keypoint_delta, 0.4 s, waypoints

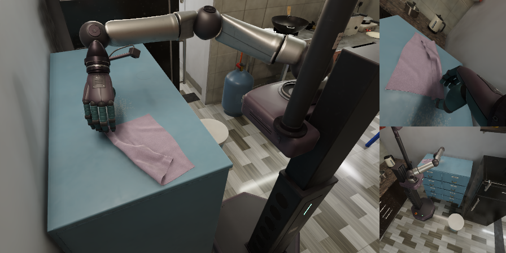R -217 425 499, -3 99 -10, 24 -9 -97, 41, tips 15 19 124, 21 74 125, 4 75 125, -12 75 122, -28 77 109. Camera 1575, 1 66 75, 100 -2 0

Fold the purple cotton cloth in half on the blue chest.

R501514515499501504501500496t500500500i500500500m500500500r500500500l500500500
